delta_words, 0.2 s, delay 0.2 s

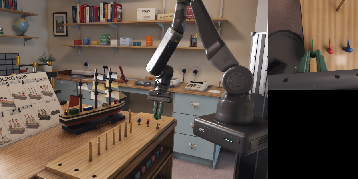R 122 321 1055, -14 95 -28, -89 0 45, 13. Base. Camera 403, 0 18 98, 100 -3 0

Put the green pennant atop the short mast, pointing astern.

R left 57 up 53 away 3 cw 2 close 6 B500500500
